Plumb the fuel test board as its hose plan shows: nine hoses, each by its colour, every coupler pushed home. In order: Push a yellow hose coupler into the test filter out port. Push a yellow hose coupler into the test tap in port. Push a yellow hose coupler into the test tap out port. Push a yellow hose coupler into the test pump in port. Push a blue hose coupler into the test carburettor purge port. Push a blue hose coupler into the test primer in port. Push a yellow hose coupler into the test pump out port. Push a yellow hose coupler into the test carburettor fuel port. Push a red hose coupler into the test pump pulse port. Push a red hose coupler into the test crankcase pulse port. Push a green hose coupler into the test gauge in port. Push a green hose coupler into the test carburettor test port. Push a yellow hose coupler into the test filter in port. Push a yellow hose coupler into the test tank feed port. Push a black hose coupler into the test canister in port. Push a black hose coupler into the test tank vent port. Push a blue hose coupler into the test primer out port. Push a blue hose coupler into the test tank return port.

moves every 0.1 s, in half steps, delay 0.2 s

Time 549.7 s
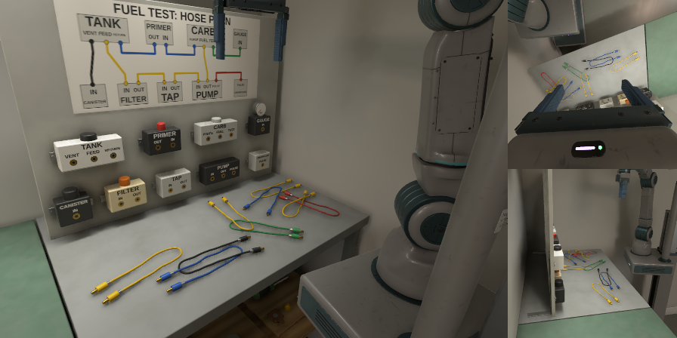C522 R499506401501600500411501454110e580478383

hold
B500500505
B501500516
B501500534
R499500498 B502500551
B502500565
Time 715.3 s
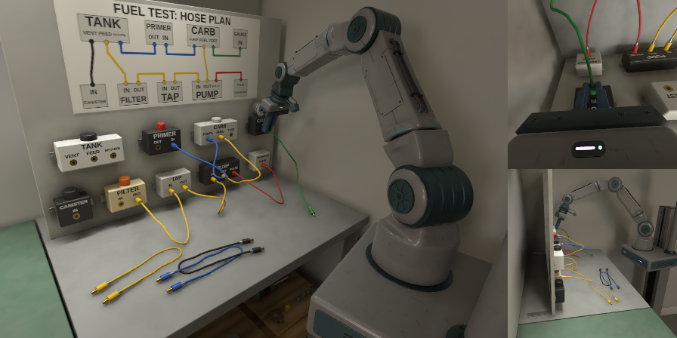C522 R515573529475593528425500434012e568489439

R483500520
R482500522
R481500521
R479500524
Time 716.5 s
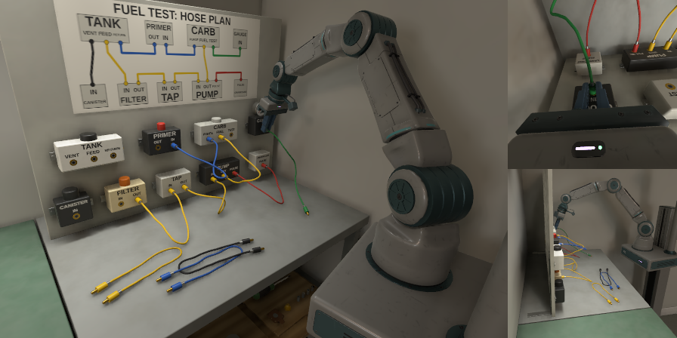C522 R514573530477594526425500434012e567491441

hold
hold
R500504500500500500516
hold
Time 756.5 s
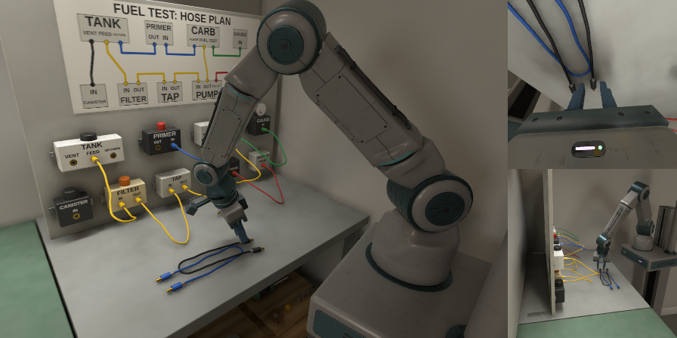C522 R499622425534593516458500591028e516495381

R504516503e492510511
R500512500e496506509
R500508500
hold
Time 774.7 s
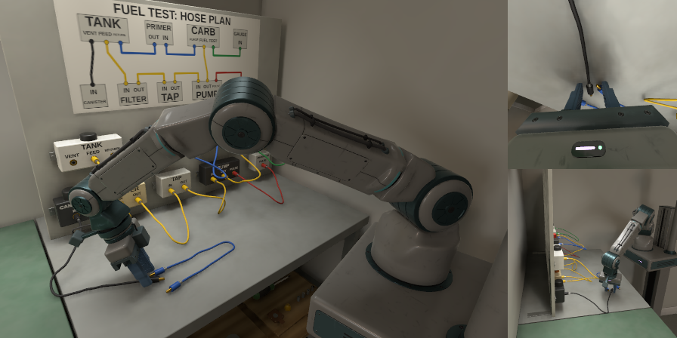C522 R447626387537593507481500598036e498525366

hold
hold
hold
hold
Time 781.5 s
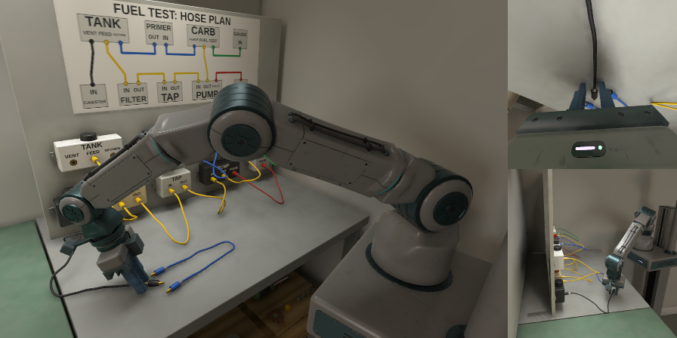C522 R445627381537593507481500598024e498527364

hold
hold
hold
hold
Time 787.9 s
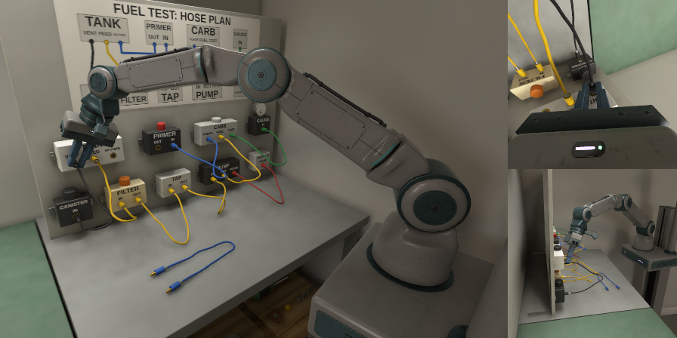C522 R393573422451587502430462440013e507512403

R496502502500500500500
R496502502502502504500
hold
hold
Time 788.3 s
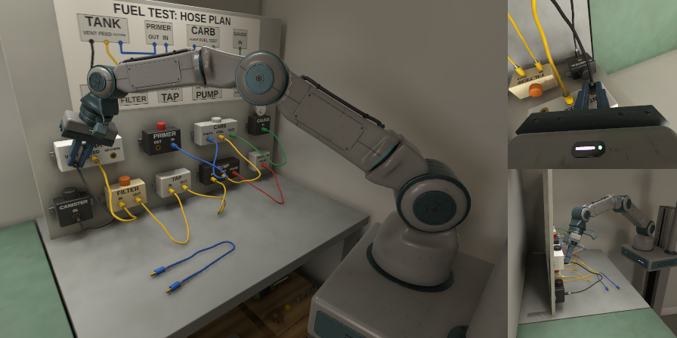C522 R393573423451587501430462440013e507514403

R496500506500500500500
R497500504
hold
R498500501502500504500
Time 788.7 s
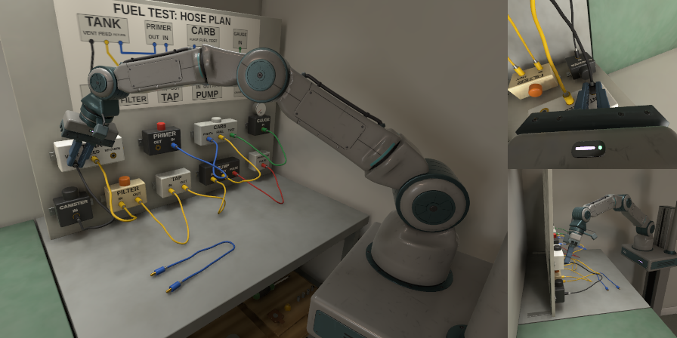C522 R393573423450587501430461440013e507512403

R500500500
R502500499
hold
hold
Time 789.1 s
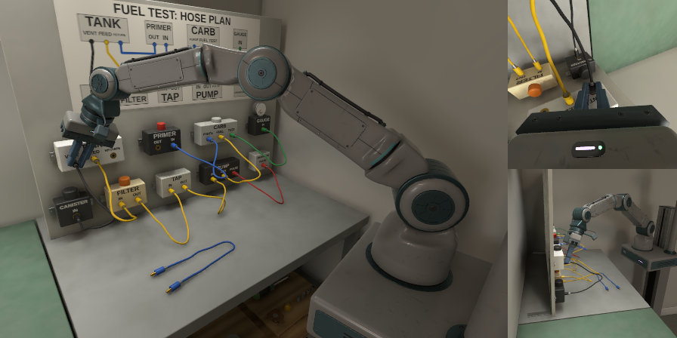C522 R393573423449586502431460439013e508511403

R502500499500502500516
hold
hold
hold
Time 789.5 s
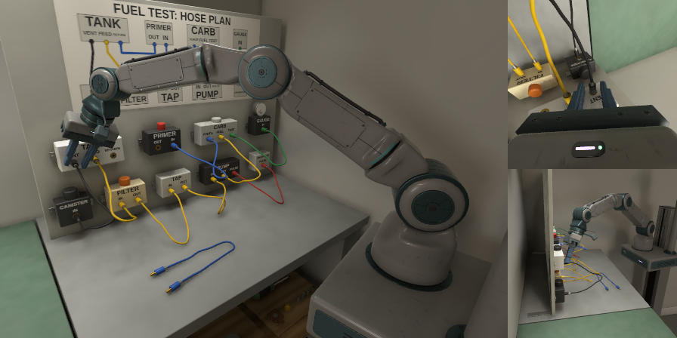C522 R393573423449586502431460440029e508511403

R501496497
R510478488
R520460477
R532446466
R541446457502498499500
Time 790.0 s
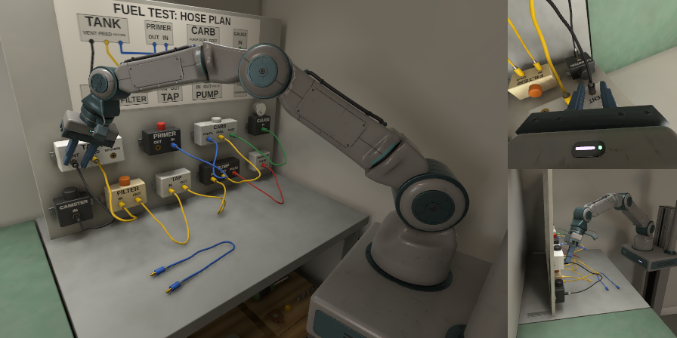C522 R393572422449586502431460440029e509510402

R560456445503490496500
R579474438504478496500
R592502451507460492500
R594528473511446490500
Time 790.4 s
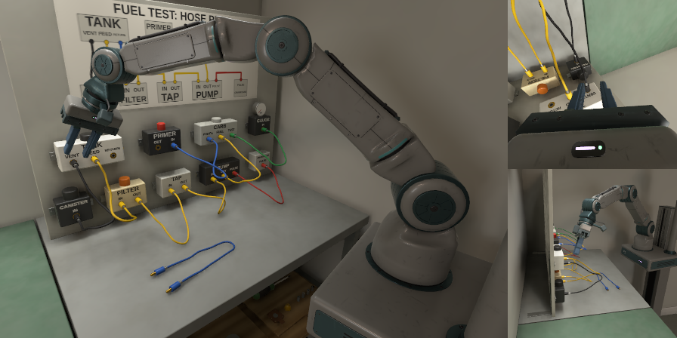C522 R401562414449586502432461438029e517497398

R588552487512440489500
R581566488513438491500
R574578487516436492500
R569588486517436494500
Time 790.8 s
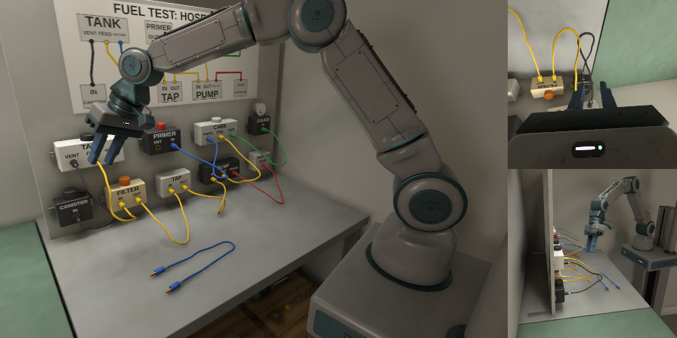C522 R419566406455589492454469417029e530487401

R563598486517436498500
R561600487516438501500
R557600489516438501500
R553598489514438502500
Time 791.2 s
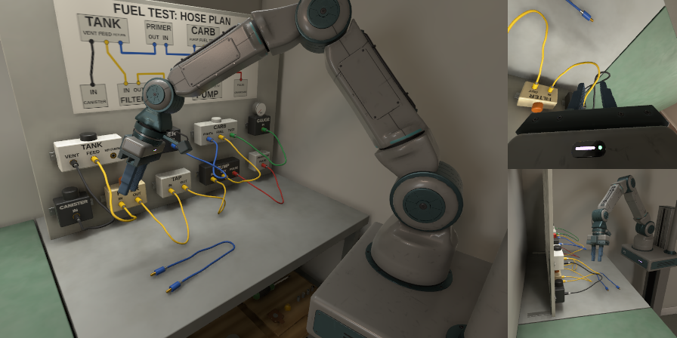C522 R433583403463591484494481402029e533487408

R546594488515436504500
R542590490514438506500
R538588487513438507500
R539584485510446506500
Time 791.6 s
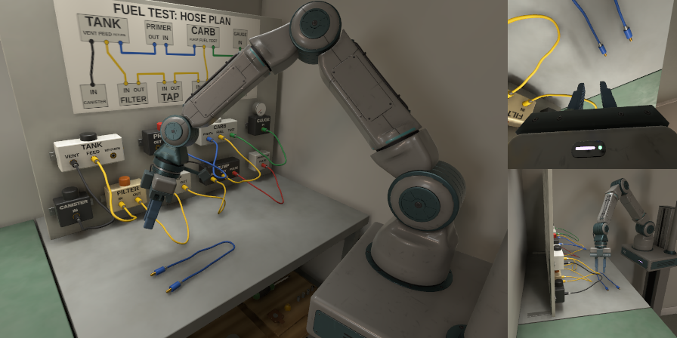C522 R444602401469593479537491407029e532493418

R535566476504464504500
R529542472504484503500
R516520478
R504506491500500500500
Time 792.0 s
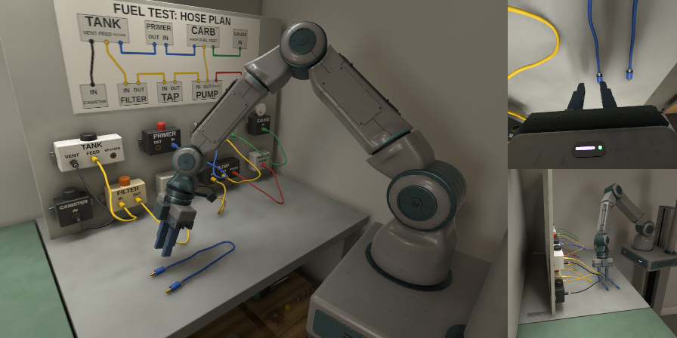C522 R452618398473593475568499426029e529501425

hold
R501498502
hold
R499504498
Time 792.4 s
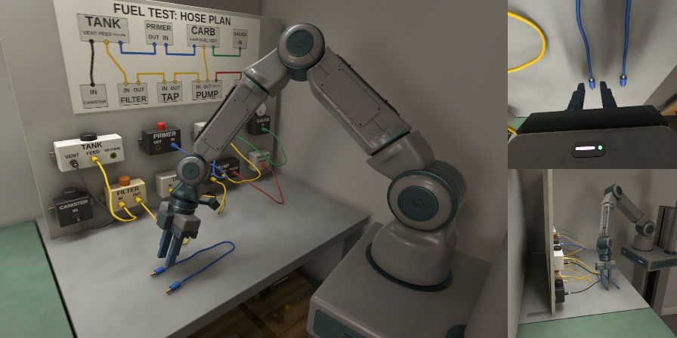C522 R454621395473593474569500428029e528501425

R494514496
R491520496
R489522492
R495520494
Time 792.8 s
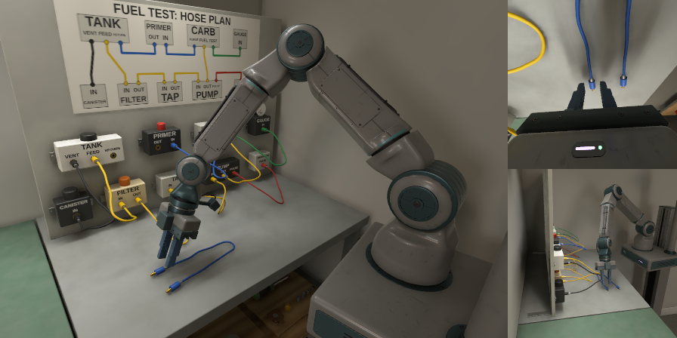C522 R453622395473593474569500428029e527502425

R498516496
R500512500
R500508500
R500506500
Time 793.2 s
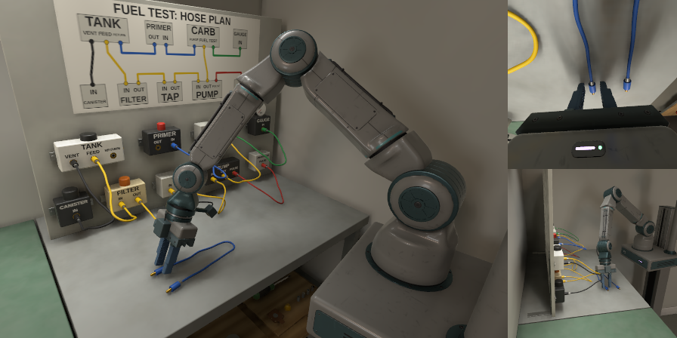C522 R452626394473593474569500428029e524505424

hold
hold
R500500500500500500472
hold
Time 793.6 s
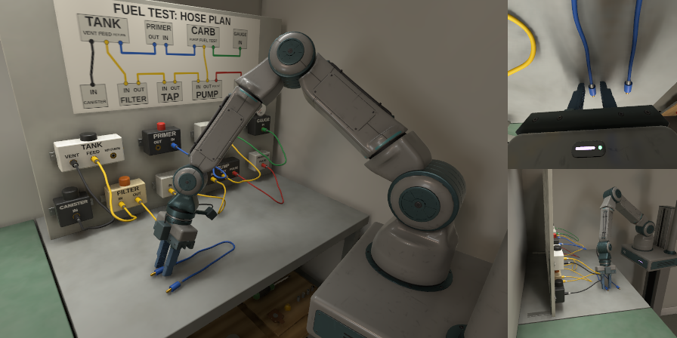C522 R452627394473593474569500428028e523505424

hold
hold
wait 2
R500472500
R502444504
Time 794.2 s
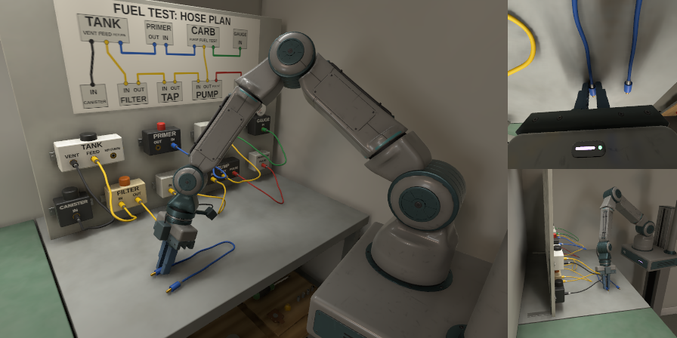C522 R452627394473593474569500428012e523505424

R507422514500508500500
R515420530498518501500
R523416555499534503500
R531416576499546503500
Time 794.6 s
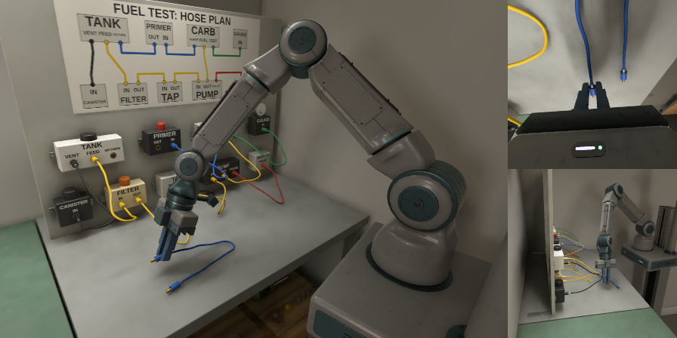C522 R453616395472593475566500425012e528500423

R534416590498554501500
R531422597499556498500
R524432605502558495500
R515442611502560490500
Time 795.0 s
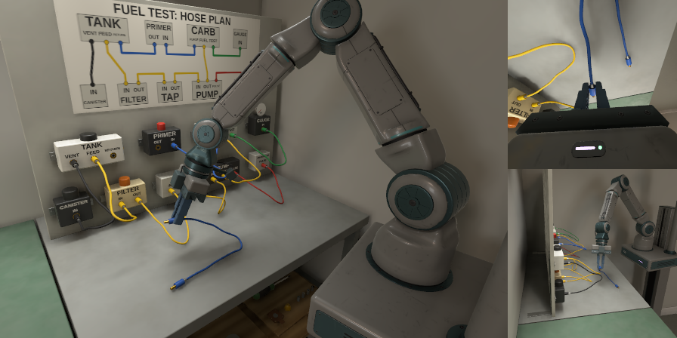C522 R459599411464592485539500408012e543487420

R500448607501564488500
R488452600501564488500
R476450577501566493500
R467444555502566499500
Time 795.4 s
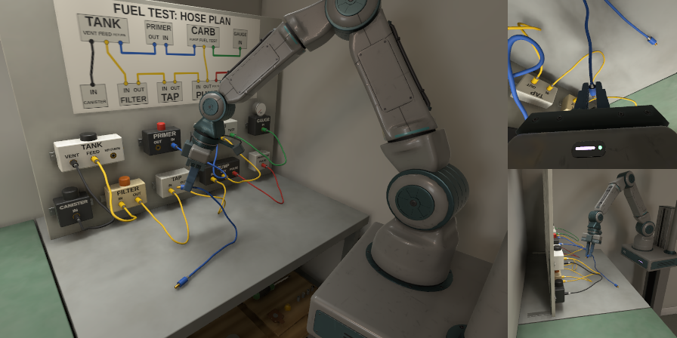C522 R461588432467595500498499400012e549480413

R461440533503568505500
R458438523504566507500
R455444522504564509500
R454454528506558508500
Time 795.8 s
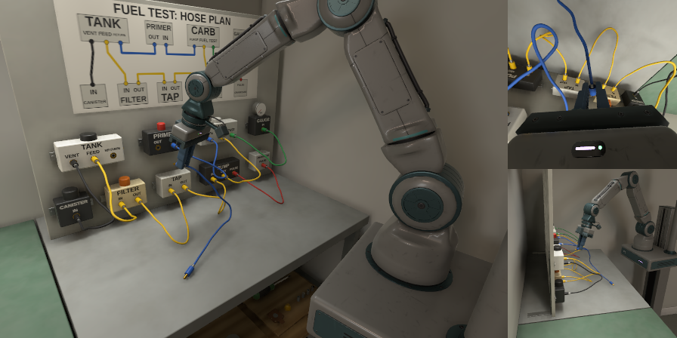C522 R454577443471595515453500412012e544480406

R454480534504540504500
R457502539504522503500
R463520543501510502500
R470520538
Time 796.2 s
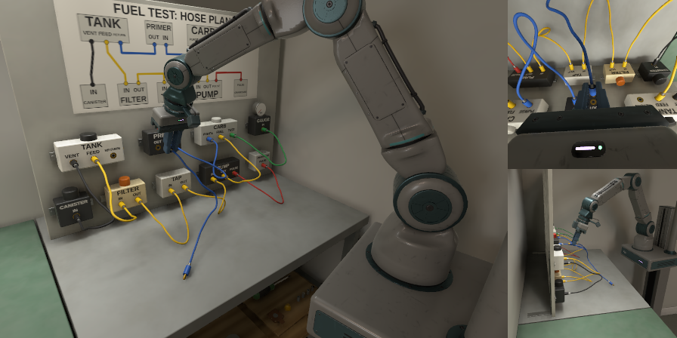C522 R445570448475593528426500432012e536482400

R482514522
hold
hold
hold
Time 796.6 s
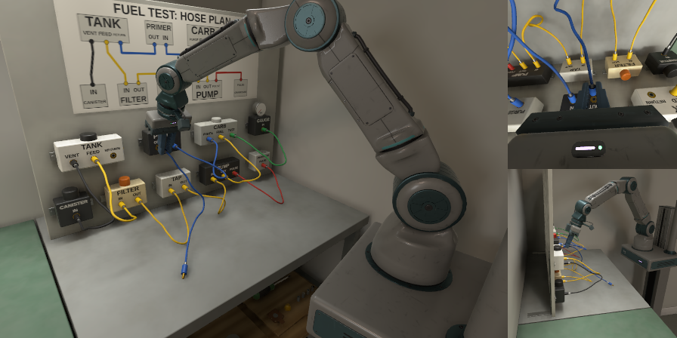C522 R439573455475593529424500435012e530488404

hold
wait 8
R499500503
R495502507
R494502510
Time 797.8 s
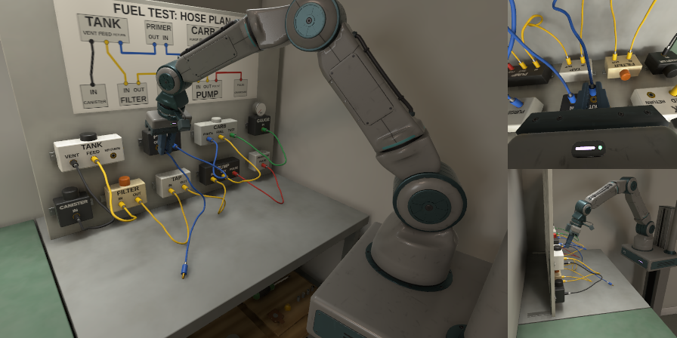C522 R440573455475593529425500434012e530488404

R491500509
R493498508
R493498508
R494500510
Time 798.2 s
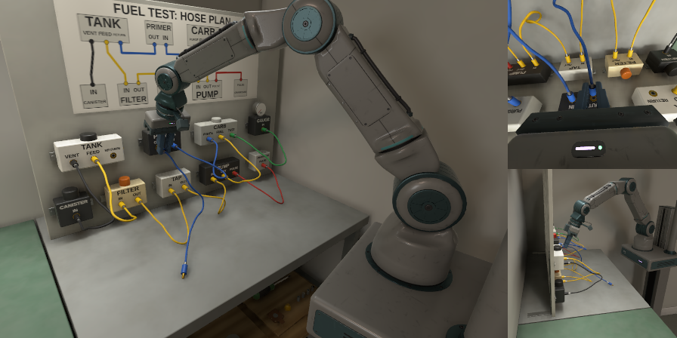C522 R438573456475593529425500434012e529489405

R492500511
R494500510
R490500512
R488500513
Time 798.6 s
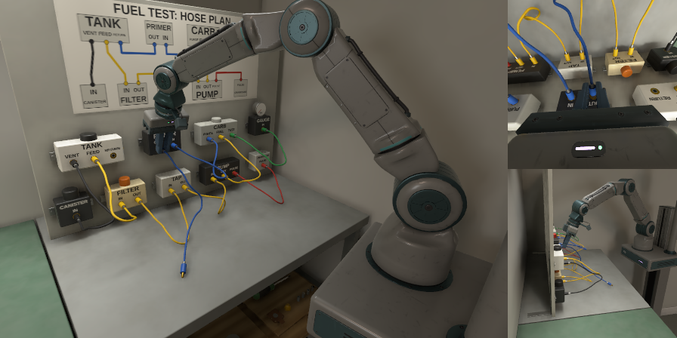C522 R437573458476593528424500434012e527490406

R487500513
R488500515
R485500519
R484500522
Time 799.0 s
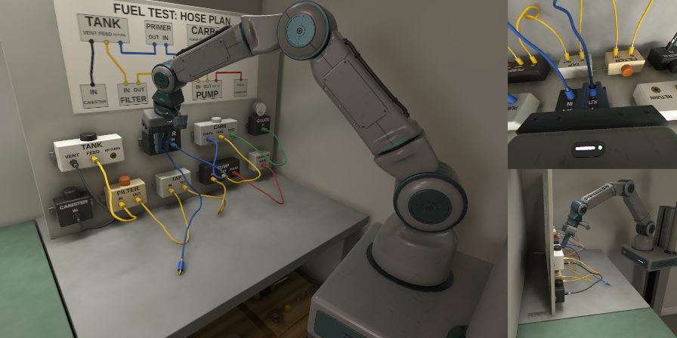C522 R436573458476593528424500435012e526492407

R482500522
R482500522
R479500524
R496502504501500502500
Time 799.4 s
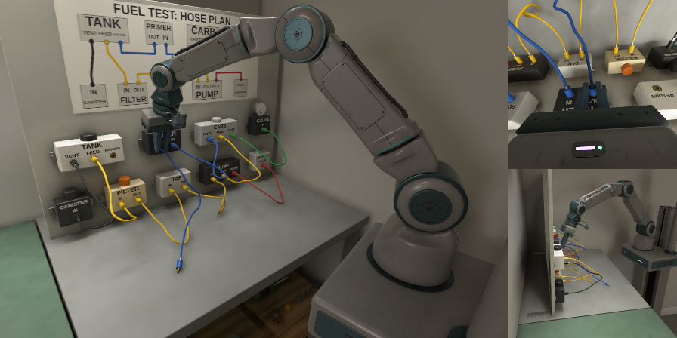C522 R435573459477593527425500434012e525493408

hold
hold
R496502506504500503500
hold
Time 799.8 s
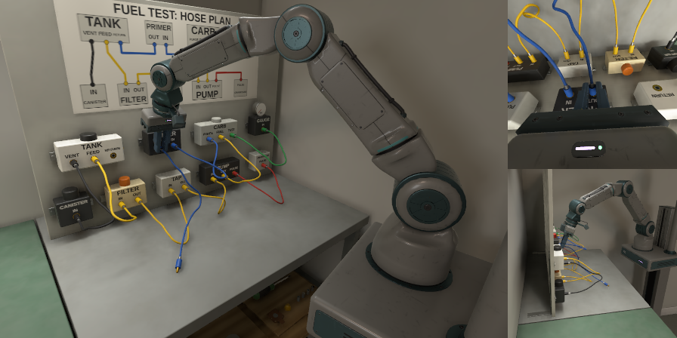C522 R435573460477594527425500434012e525493408

R496502504
R499502503500500500500
hold
hold
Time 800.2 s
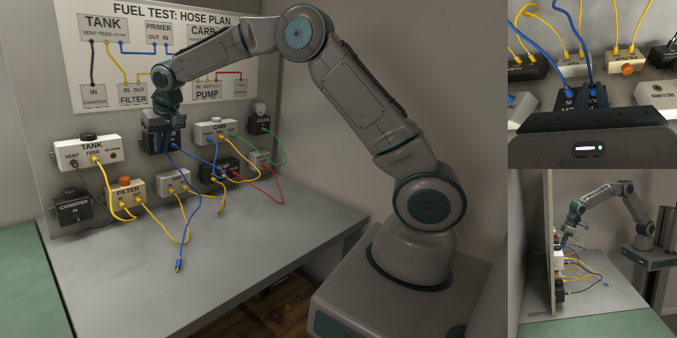C522 R435573460476593527424500434012e525493408

hold
R500500500
hold
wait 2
R500500500500500500516
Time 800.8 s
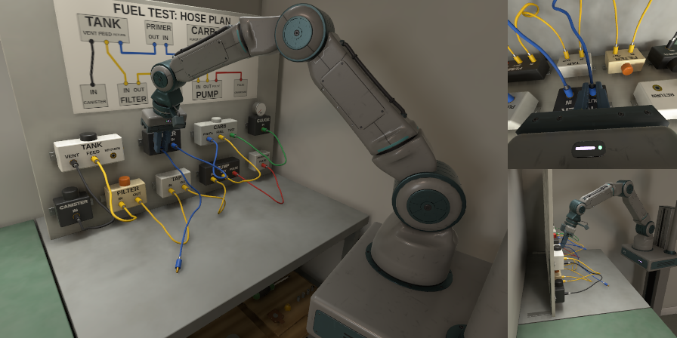C522 R435573460476593527425500434012e526493408

hold
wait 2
R502498499
R509482491504500503500
R517462480
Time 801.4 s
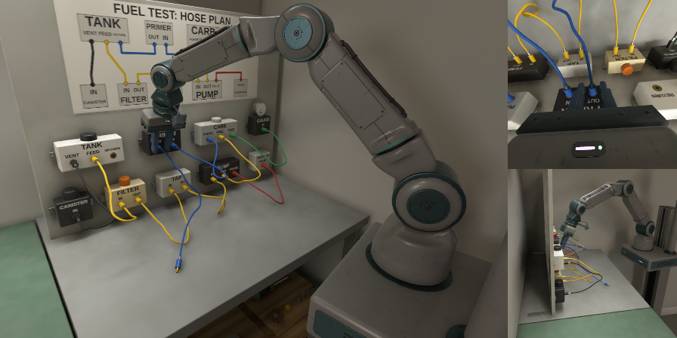C522 R435573459476593527425500434028e526493407

R531444464
R542442454500498500500
R547458447499484498500
R546480445499466498500
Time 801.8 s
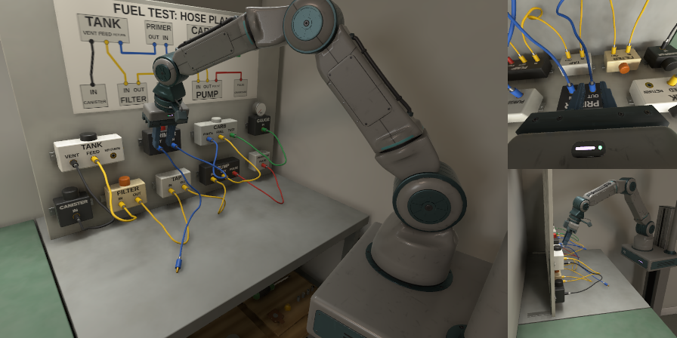C522 R438567456475593529425500434028e530488404

R531508464498448496500
R513528487500438496500
R500542496499432494500
R497544490499430494500
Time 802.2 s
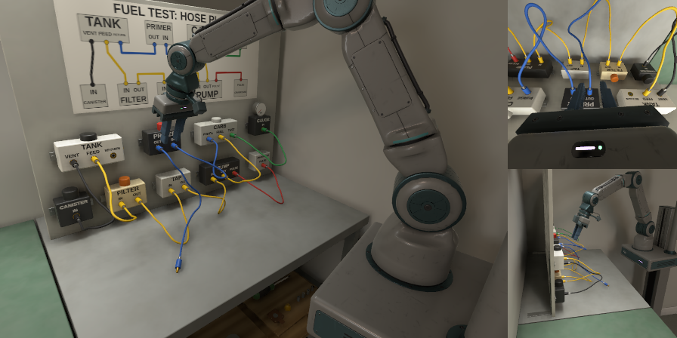C522 R447562446470593523440500420028e541479401

R503540474498430492500
R506542459499430489500
R511544438500430487500
R515546423502430486500
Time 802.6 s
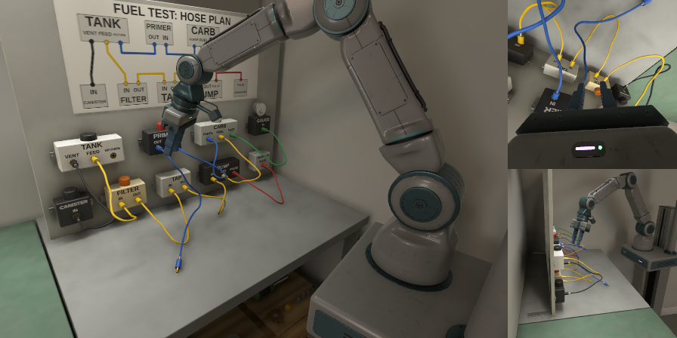C522 R447570444467594507483502401028e543482410

R519544408505432484500
R521546400507432483500
R521552400509432482500
R523558408510432484500
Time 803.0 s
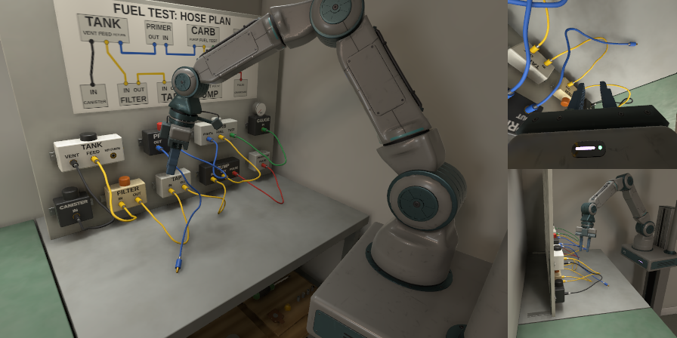C522 R450579429476597495531502405028e541484413

R524566423510432488500
R526574436509432491500
R525584456508432494500
R524592472506432495500
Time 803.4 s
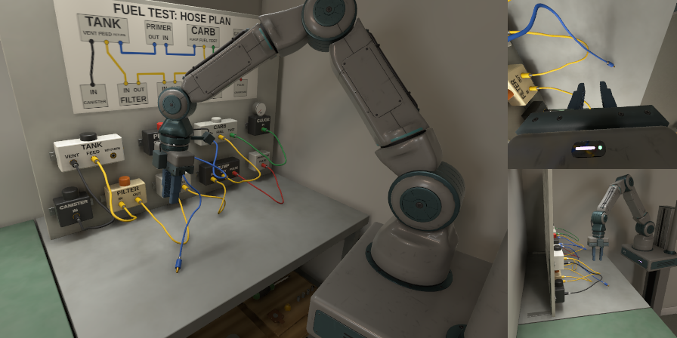C522 R455590411490599493571502430028e536486411

R524598486507432496500
R524598490505436497500
R512582489504450498500
R496560488502468499500
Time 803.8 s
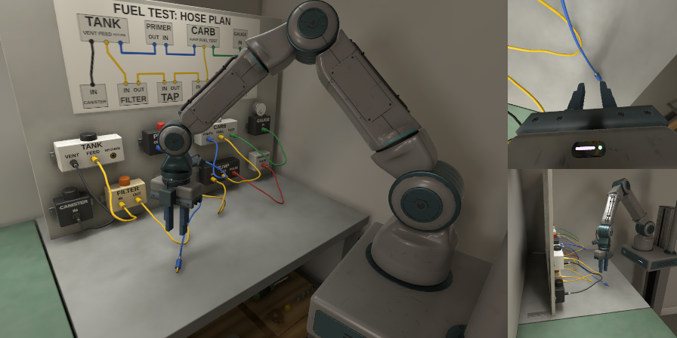C522 R460608404497600495596502471028e529493414

R491532491503484501500
hold
R500500500
hold
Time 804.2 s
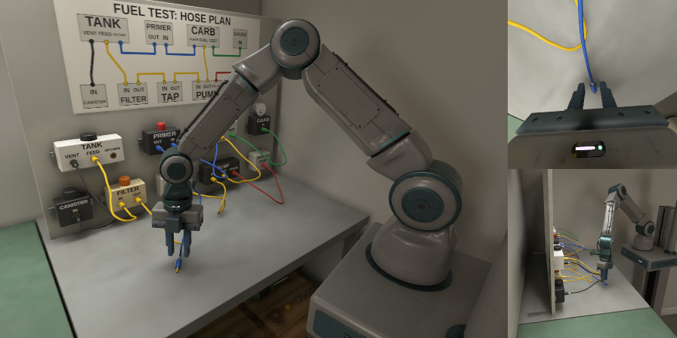C522 R460622402499600496600501497028e523500416

hold
hold
hold
R501502497499498498500
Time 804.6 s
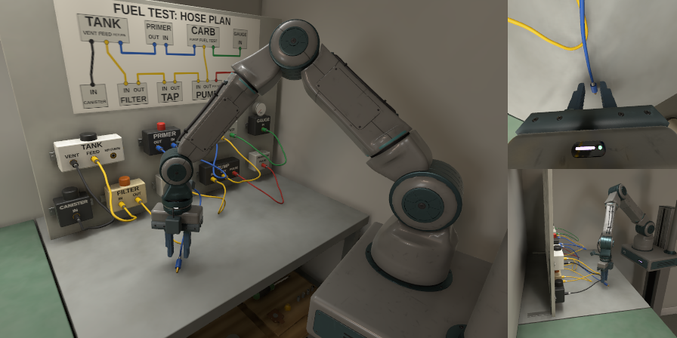C522 R460622402498600497600502497028e522500416

R501506497499494498500
R502508495497494499500
R503508496497494499500
R502506495497494499500
R500506496499494498500
